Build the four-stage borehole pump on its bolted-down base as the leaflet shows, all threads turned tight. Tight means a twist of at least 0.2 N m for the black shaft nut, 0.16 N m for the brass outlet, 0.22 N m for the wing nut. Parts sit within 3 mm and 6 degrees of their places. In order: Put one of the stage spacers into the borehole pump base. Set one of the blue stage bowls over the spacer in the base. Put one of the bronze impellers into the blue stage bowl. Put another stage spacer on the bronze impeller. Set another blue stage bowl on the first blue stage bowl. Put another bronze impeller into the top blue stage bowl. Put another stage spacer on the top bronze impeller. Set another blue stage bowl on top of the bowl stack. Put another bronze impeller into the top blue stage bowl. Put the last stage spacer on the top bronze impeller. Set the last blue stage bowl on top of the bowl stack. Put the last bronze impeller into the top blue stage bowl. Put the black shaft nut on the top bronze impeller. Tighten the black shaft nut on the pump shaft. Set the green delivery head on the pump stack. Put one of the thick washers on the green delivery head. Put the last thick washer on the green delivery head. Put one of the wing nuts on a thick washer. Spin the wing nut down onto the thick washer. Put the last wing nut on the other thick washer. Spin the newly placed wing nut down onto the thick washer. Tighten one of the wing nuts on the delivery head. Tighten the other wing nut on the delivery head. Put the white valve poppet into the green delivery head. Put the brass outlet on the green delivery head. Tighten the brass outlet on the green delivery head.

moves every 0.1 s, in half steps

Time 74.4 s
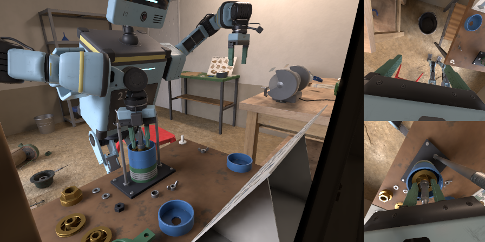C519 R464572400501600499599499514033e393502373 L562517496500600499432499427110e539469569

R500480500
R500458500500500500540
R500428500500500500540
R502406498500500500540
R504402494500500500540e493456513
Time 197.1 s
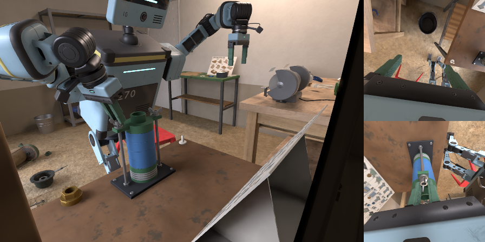C519 R453546389523591533417501555017e364500378 L561517496500600499432499427110e539469569

hold
hold
R500500500500500500500
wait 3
R502500500500500500510
hold
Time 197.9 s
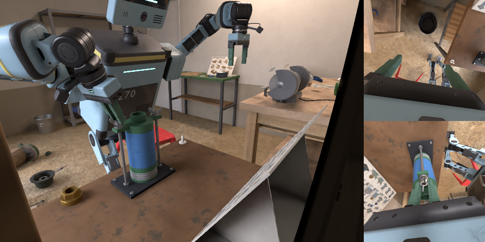C519 R453546389523591533417500556018e364500378 L562517496500600499432499427110e539469569

R500500500
hold
R498500498492500505500
R498502498475500516500e526490494
R498504496462500527500
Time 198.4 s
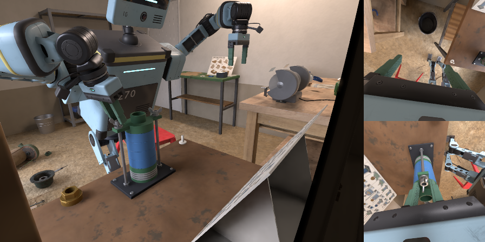C519 R452546388518595526417501556027e366499377 L561517496500600499432499427110e539468569

R498502494454500531500
R494498496460500529516e552472496
R490490503479500515500
R480488501
R467490490
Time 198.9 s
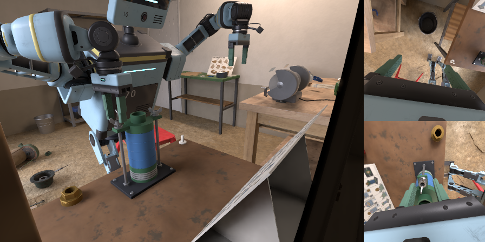C519 R450544388500600500417500556043e374494377 L562517496500600499432499427110e539469569

R459498485
R460502495
R469502510
R480500527
R495500538
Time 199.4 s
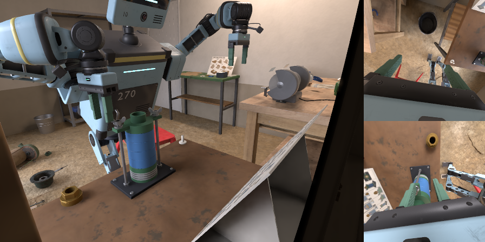C519 R441544388500600500417500556044e366497378 L562517496500600499432499427110e539469569

R515500543
R531500538
R542500529
R543500511e544480497
R535502490e530486498
